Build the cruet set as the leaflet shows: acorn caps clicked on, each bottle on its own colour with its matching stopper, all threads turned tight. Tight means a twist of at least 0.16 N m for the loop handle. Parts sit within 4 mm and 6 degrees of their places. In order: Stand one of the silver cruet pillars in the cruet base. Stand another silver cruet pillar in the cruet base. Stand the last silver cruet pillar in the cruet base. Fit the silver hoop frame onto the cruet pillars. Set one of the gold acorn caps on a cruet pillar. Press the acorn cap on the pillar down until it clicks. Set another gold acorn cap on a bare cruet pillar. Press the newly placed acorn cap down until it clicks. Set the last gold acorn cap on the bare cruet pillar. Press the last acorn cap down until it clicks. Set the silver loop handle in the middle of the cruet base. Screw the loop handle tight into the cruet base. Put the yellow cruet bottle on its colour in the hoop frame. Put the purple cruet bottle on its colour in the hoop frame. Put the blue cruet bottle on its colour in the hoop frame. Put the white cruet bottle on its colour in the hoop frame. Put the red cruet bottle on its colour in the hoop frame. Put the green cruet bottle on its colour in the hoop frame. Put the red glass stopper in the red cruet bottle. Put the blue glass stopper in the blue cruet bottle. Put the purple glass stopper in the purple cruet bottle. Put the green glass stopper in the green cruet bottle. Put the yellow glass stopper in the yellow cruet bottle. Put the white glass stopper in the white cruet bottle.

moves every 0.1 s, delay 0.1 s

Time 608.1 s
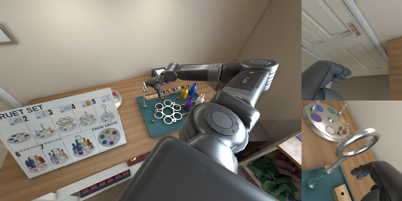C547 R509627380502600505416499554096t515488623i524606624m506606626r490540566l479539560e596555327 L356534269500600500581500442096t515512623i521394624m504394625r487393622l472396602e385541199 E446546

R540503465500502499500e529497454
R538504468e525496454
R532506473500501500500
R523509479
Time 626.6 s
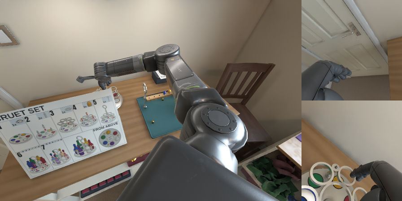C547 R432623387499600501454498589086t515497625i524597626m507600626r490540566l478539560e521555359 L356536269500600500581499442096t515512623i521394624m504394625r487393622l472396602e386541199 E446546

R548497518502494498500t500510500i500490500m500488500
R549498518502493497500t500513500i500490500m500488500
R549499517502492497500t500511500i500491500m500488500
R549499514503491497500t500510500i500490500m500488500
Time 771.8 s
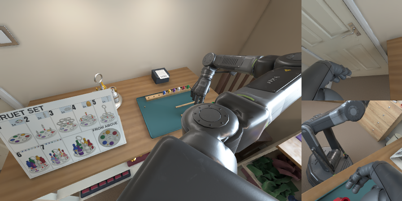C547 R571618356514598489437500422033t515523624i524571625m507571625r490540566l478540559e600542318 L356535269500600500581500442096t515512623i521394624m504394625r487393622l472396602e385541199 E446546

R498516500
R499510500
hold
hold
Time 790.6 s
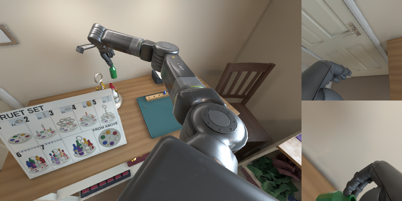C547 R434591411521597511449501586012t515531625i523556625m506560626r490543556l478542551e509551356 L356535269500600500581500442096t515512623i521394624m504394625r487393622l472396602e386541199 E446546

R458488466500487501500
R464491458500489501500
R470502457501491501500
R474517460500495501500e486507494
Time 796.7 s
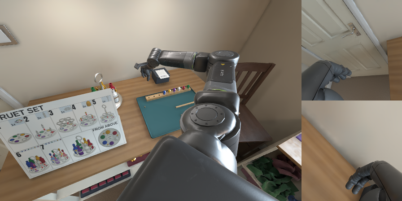C547 R500619416506600504452499588032t515523624i524571626m506570626r490540566l478539560e572554347 L356535269500600500581500442096t515512623i521394624m504394625r487393622l472396602e385541199 E446546

R553505499499504502500
R554506499499504502500
R553506499499504502500e523489482
R553506499498504501500
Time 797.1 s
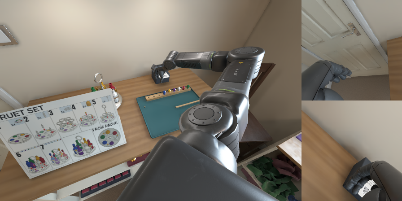C547 R523623416503600503458499591032t515523624i524571626m506570626r490540566l478539560e584548339 L356535269500600500581500442096t515512623i521394624m504394625r487393622l472396602e385541199 E446546

R552505500499504502500
R554507500499504501500
R553506500499503501500
R552507499499503501500
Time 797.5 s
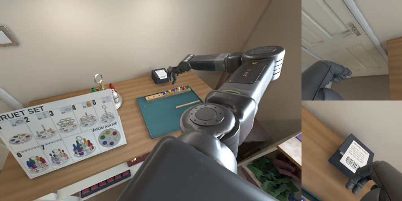C547 R545626416501600501462500593032t515523624i524571626m506570626r490540566l478539560e590544333 L356536269500600500581500442096t515512623i521394624m504394625r487393622l472396602e385541199 E446546

R551507499499503501500
R542509500
R531510500
R516507499
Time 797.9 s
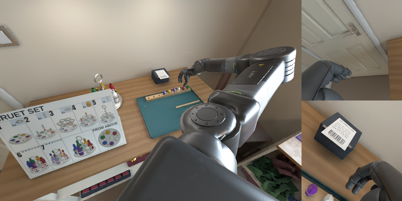C547 R563631417500600500465500594032t515523624i524571626m506570626r490540566l478539560e593545329 L356536269500600500581500442096t515512623i521394624m504394625r487393622l472396602e384541199 E446546

hold
R499499499
hold
R499500499
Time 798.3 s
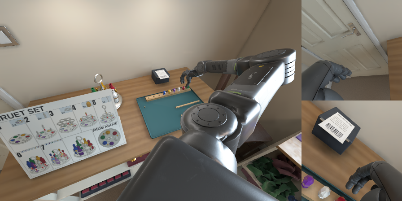C547 R565631416500600500465500594032t515523624i524571626m506570626r490540566l478539560e593545329 L356536269500600500581500442096t515512623i521394624m504394625r487393622l472396602e385541199 E446546

R499507499
R498514499
R498517499
R498516499
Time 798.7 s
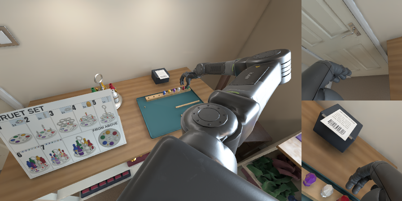C547 R564637416500600500465500594032t515523624i524571626m506570626r490540566l478539560e592547331 L356536269500600500581500442096t515512623i521394624m504394625r487393622l472396602e385541199 E446546

R499509500
hold
hold
hold
hold
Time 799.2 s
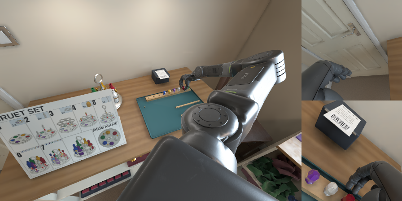C547 R564639416500600500465500594032t515523624i524571626m506570626r490540566l478539560e591548332 L356536269500600500581500442096t515512623i521394624m504394625r487393622l472396602e385541199 E446546

hold
R498499499
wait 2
R499498498
hold
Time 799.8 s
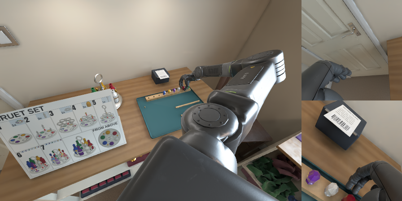C547 R564639416500600500465500594032t515523624i524571626m506570626r490540566l478539560e591548332 L356536269500600500581500442096t515512623i521394624m504394625r487393622l472396602e385541199 E446546

Rt500503500i500497500m500496500
Rt500505500i500494500m500494500
Rt500505500m500494500
Rt500504500i500494500m500494500
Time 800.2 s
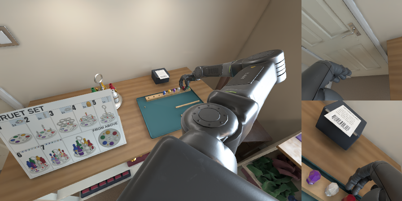C547 R564639416500600500465500594024t515527624i524567626m506566626r490540566l478539560e591547332 L356536269500600500581500442096t515512623i521394624m504394625r487393622l472396602e385541199 E446546

Rt500504500i500494500m500494500
Rt500504500i500494500m500494500
Rt500499500i500494500m500499499
Ri500494500
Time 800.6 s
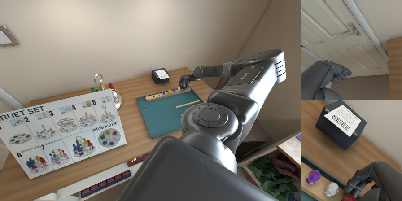C547 R564639416500600500465500594016t515529625i524559626m506561627r490540566l478539560e591547332 L356536269500600500581500442096t515512623i521394624m504394625r487393622l472396602e385541199 E446546

R499499499i500494500
Ri500495500
Rt500507499i499498499m500497499r500500499
Rt501509498r500500497l501501498
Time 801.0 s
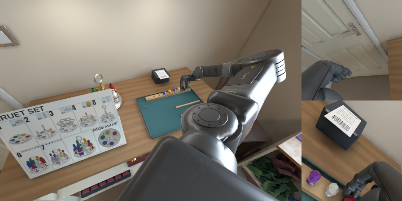C547 R564639416500600500465500594015t515527625i524555627m506561625r490540566l478539560e591547332 L356536269500600500581500442096t515512623i521394624m504394625r487393622l472396602e385541199 E446546

Rt501508498
R499497499t501508498i499496498m500496499r500500497l501500497
R499494499t501508498i499494498m500495498r500500497l500500498
R500489499l500500498
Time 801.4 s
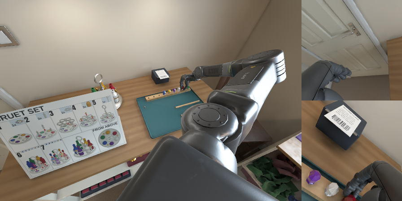C547 R564639416500600500465500594013t515530624i524556626m506561625r490540563l479540557e591547332 L356536269500600500581500442096t515512623i521394624m504394625r487393622l472396602e385541199 E446546

R499483499m500495498r500500497l500500498
R498473499t500509498l501501498
R493465499
R479466496500497500500r500501498l500501498
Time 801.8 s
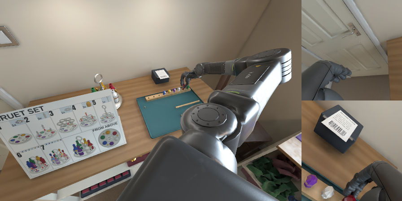C547 R563631416500600500465500594013t515530624i524555626m506560625r490540560l479540554e593544329 L356536269500600500581500442096t515512623i521394624m504394625r487393622l472396602e385541199 E446546

R462472494500494500500e500496499
R452481493500492500500
R448488493500490500500r500501498l500501498
R447492493500489500500
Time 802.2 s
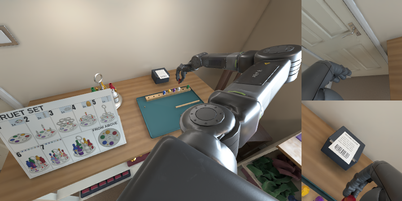C547 R548620414500600500457500590013t515530624i524555626m506560625r490541558l478541553e592542330 L356535269500600500581500442096t515512623i521394624m504394625r487393622l472396602e385541199 E446546

R446492493500488501500
R447491493500488501500
R447491492500487500500
R447492492500486500500
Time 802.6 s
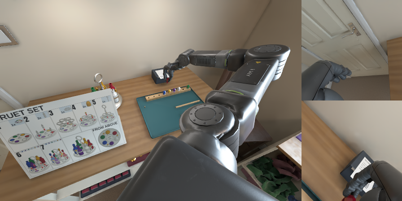C547 R525617411500600500442500581013t515530624i524555626m506560625r490542556l478542551e587545336 L356535269500600500581500442096t515512623i521394624m504394625r487393622l472396602e385541199 E446546

R447492492500486501500
R448491492500487501500
R447491492500486500500
R448491493500486500500
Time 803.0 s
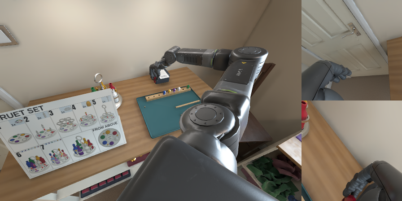C547 R503614408500600500426500568013t515530624i524555626m506561625r490542556l478542551e578550344 L356535269500600500581500442096t515512623i521394624m504394625r487393622l472396602e385541199 E446546

R448492492500486500500
R448491492501486501500
R448491492501487501500
R448491492500488500500
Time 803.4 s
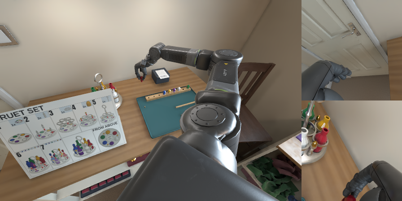C547 R484611405500600500415500553013t515530624i524555626m506560625r490542556l478542551e569555350 L356535269500600500581500442096t515512623i521394624m504394625r487393622l472396602e385541199 E446546

R448492492500488500500e460508515
R448491492500488500500e456506514
R448490492501489500500e456505511
R449491491501490500500e454504509
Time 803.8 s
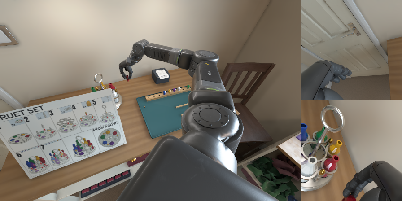C547 R459608402500600499406500535013t515530624i524555626m506560625r490542556l478542551e547559357 L356535269500600500581500442096t515512623i521394624m504394625r487393622l472396602e385541199 E446546

R450492492500491501500
R457495493500494501500
R467499494501497500500t501509498m500494498r499501500
R482499496501499500500i499496498
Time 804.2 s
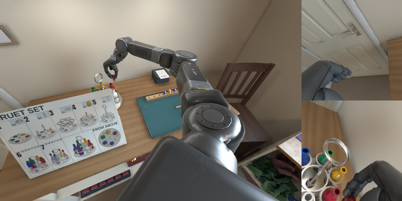C547 R439606399500600499403500524013t515530624i524555626m506560625r490542556l478542551e530561359 L356535269500600500581500442096t515512623i521394624m504394625r487393622l472396602e386541199 E446546

hold
hold
R501499499
hold
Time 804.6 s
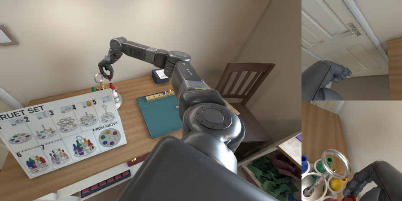C547 R436606399500600500403500524013t515530624i524555625m507560625r490543556l478542551e529561359 L356535269500600500581500442096t515512623i521394624m504394625r487393622l472396602e385541199 E446546

R499501498
R500503497500500499500
R500505497501500499500
R500504497501500499500
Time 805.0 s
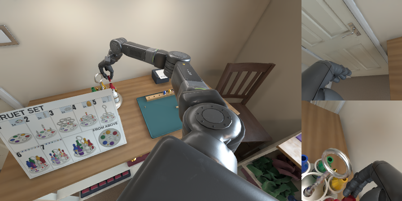C547 R436608399501600500403501524013t515530624i524555625m507560625r490543556l478542551e529561358 L356535269500600500581500442096t515512623i521394624m504394625r487393622l472396602e386541199 E446546

R500504497501500499500
R500504498
R500504498501500499500
R500504498
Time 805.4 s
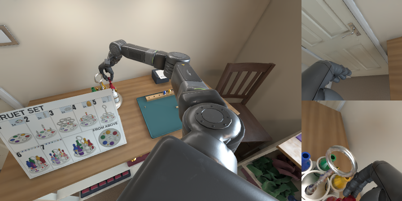C547 R436610398502600501403501524013t515530624i524555625m507560625r490543556l478542551e528562358 L356535269500600500581500442096t515512623i521394624m504394625r487393622l472396602e385541199 E446546

R500504499
R500504500
R500504500
R500504498
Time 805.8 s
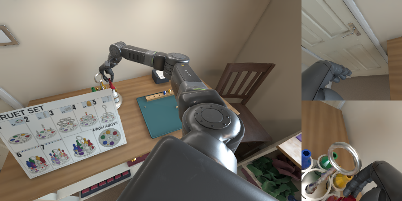C547 R436612398502600502403502524013t515530624i524555625m507560625r490543556l478542551e528563358 L356535269500600500581500442096t515512623i521394624m504394625r487393622l472396602e385541199 E446546

R500504498
R500503498
R500503499i500497499
R500503499
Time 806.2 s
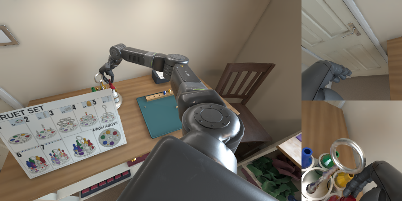C547 R436615398502600502403502524013t515530624i524555625m507560625r490543556l478542551e528564358 L356535269500600500581500442096t515512623i521394624m504394625r487393622l472396602e385541199 E446546

hold
R501500498
Rt501510498m499493497
hold
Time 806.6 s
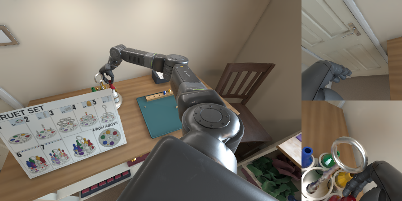C547 R436615398502600502403502524012t516530624i524555625m507560625r490543556l478542551e528564358 L356535269500600500581500442096t515512623i521394624m504394625r487393622l472396602e385541199 E446546

R500499499i499496499
Rt501510497
Rr500501499
hold
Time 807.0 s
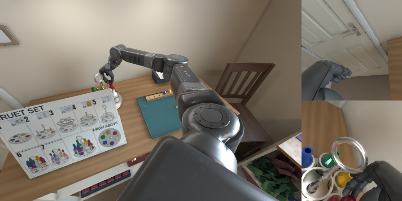C547 R436615398502600502403502524012t516530624i524555625m506560625r490543556l478542551e527564358 L356535269500600500581500442096t515512623i521394624m504394625r487393622l472396602e385541199 E446546

hold
hold
R501499499500499500500t500506499i499498500m500496499
R501499499500498500500t500501500i500499500m500499500
R501499499500498500500t500499500i500501500m500501500
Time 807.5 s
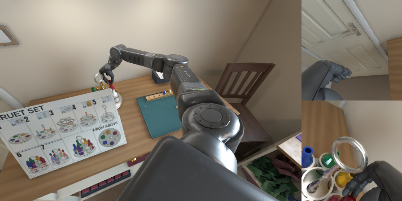C547 R436615398502600502403502522013t516530625i524555626m506561626r490543556l478542551e527564358 L356535269500600500581500442096t515512623i521394624m504394625r487393622l472396602e385541199 E446546

R500498499500498500500t500499500i500502500m500502500
R500497499t500498500i500503500m500502500
R501494499t500497500i500503500m500503500
R505481504500501500500t500493500i500511500m500507500r500499502l500499501
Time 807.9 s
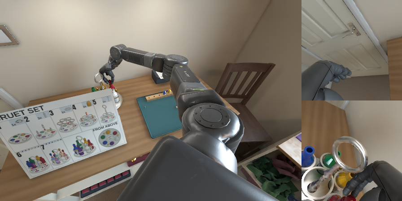C547 R436615398502600502402502521017t516528625i524557626m506563626r490543556l478542551e527564358 L356535269500600500581500442096t515512623i521394624m504394625r487393622l472396602e385541199 E446546

R511470510500502500500t499494500i500513500m500507500r500498506l501498505
R524473519500506500500t499498500r500499504l500499504
R537488523500510500500i499504500r500497504l500499503
R546500518500514501500r500498504l501498503
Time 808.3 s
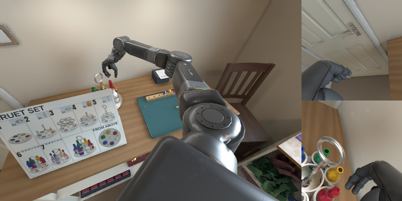C547 R445606406503600501404502529032t515523625i524570626m506570626r490541561l478540555e533561359 L356535269500600500581500442096t515512623i521394624m504394625r487393622l472396602e386541199 E446546

R550508509500516501500
R552512501500517500500l501499502
R552514497500518500500r500500502l500500501
R549515495500518500500l500501501
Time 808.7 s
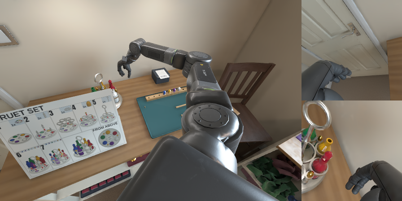C547 R466611408502600501414501551032t515523625i524570626m506570626r490539565l479538558e553560355 L356535269500600500581500442096t515512623i521394624m504394625r487393622l472396602e385541199 E446546

R548515494500519500500r500501501
R548514494500519501500r500501501l500501501
R549515494500518501500
R550515494500518500500
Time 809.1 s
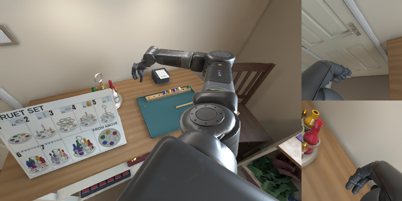C547 R487618406501600501431500573032t515523625i524570626m506570626r490540566l478539559e570555349 L356535269500600500581500442096t515512623i521394624m504394625r487393622l472396602e385541199 E446546

R550514493500518500500
R551513493500518500500
R551511493500517501500e525485481
R551511493500515501500e524488480
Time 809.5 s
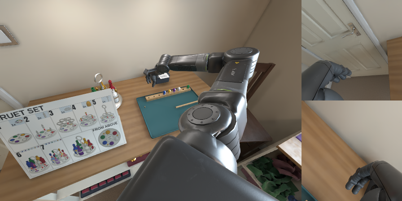C547 R508624404501600501452500588032t515523625i524570626m506570626r490540566l478539559e582548341 L356535269500600500581500442096t515512623i521394624m504394625r487393622l472396602e385541199 E446546

R550512494499513500500e519488482
R541513495499509500500e514490486
R530514495e508493491
R516507497500501500500
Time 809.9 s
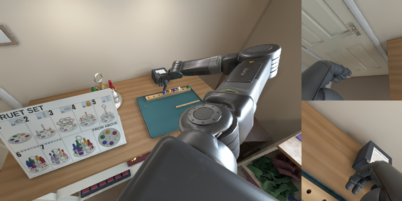C547 R526630402500600500464500593032t515523625i524570626m506570626r490540566l478539559e588544335 L356535269500600500581500442096t515512623i521394624m504394625r487393622l472396602e385541199 E446546

hold
R499499500
hold
R499500499
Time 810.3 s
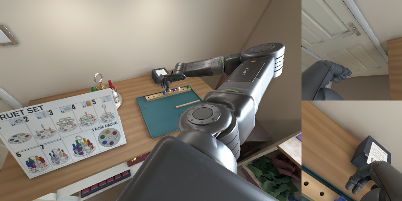C547 R527631402500600500464500593032t515523625i524570626m506570626r490540566l478539559e588543335 L356535269500600500581500442096t515512623i521394624m504394625r487393622l472396602e385541199 E446546

R499507499501501500500
R498515499
R498517499
R499516500
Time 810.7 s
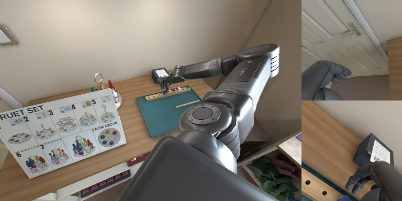C547 R527636402500600500465500594032t515523625i524570626m506570626r490540566l478539559e587545336 L356535269500600500581500442096t515512623i521394624m504394625r487393622l472396602e385541199 E446546

R499510499
hold
hold
hold
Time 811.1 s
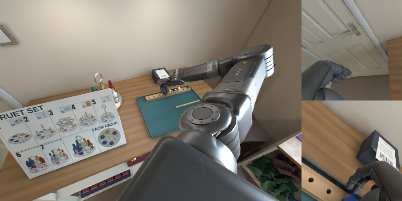C547 R527639402500600500465500594032t515523625i524570626m506570626r490540566l478539559e586546337 L356535269500600500581500442096t515512623i521394624m504394625r487393622l472396602e385541199 E446546

hold
hold
R501498500
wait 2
R500499499
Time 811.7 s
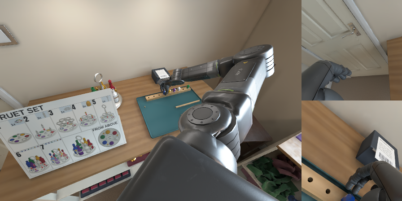C547 R527639402500600500465500594032t515523625i524570626m506570626r490540566l478539559e586546337 L356535269500600500581500442096t515512623i521394624m504394625r487393622l472396602e385541199 E446546

hold
Rt500504500i500496500m500496500
Rt500506500i500493500m500494500
Rt500506500m500494500
Rt500505500i500493500m500494500
Rt500505500i500493500m500494500
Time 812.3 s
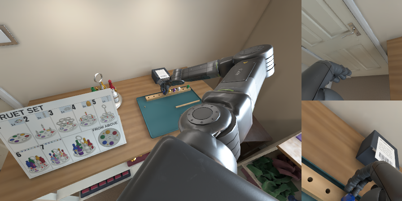C547 R527639402500600500465500594018t515529625i524563626m506563626r490540566l478539559e586546337 L356535269500600500581500442096t515512623i521394624m504394625r487393622l472396602e385541199 E446546

Rt500503500i500493500m500494500
Rt500502499i500496499m500498499
Rt500507498m500497498r500500499
Rt501512496i499496498m500496497r500500497l501500498
